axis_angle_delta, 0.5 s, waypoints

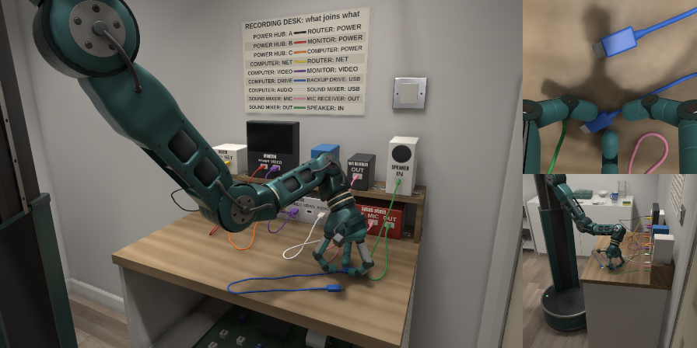R 500 206 4, 0 0 -100, -54 84 0, 31, tips 0 -23 137, 20 12 137, -21 12 137. Base. Camera 261 -478 430, 8 96 -26, 100 -8 -2

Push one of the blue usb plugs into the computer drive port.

position: 0.0 0.0 -0.4; rotation: 0.08 -0.90 -0.42 0.1; gripper: 2.0; thumb: 0.0 0.6 0.0; index: -0.4 -0.2 0.0; middle: 0.5 -0.3 0.0
base: 0.0 0.0 0.0
